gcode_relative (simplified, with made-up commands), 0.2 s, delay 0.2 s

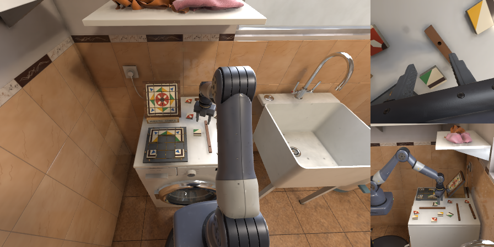R 608 -26 58, 0 1 -100, -44 -90 0, 56. Base. Camera 20 145 711, 66 -7 -75, -11 -99 0

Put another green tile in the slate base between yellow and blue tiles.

G91 G1 X24.9 Y-43.3 Z-1.9 A0.2 B-0.2 C-6.4 S56.0
